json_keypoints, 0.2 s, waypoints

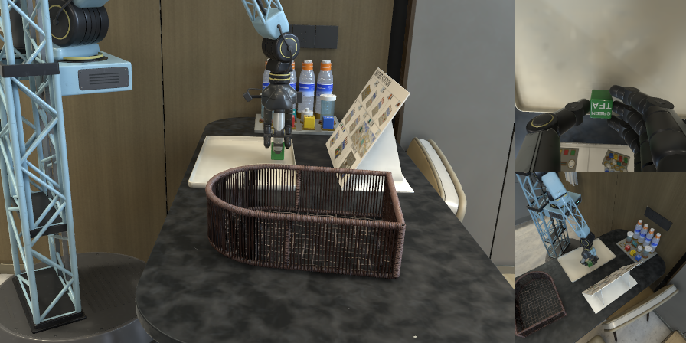R 519 -356 73, 0 -1 -100, 54 84 0, 34, tips 0 -28 175, 30 24 177, 0 29 178, -30 25 177. Base. Camera -353 -1631 523, 50 80 -33, 85 -53 2
{"arm": {"points": [518.5, -355.4, 193.2, 504.6, -378.6, 73.3, 533.5, -333.4, 73.1], "thumb": [0.0, -28.0, 174.9], "index": [30.3, 24.0, 176.9], "middle": [0.0, 28.9, 178.4], "ring": [-30.3, 24.7, 177.0]}, "base": [0.0, 0.0, 0.000]}

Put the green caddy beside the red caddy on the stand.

{"arm": {"points": [537.0, -320.6, 213.0, 529.6, -339.6, 93.2, 546.8, -304.8, 92.9], "thumb": [0.0, -21.6, 173.9], "index": [30.3, 22.7, 176.9], "middle": [0.0, 19.1, 176.2], "ring": [-30.3, 22.7, 177.0]}, "base": [-0.2, -0.1, 0.000]}
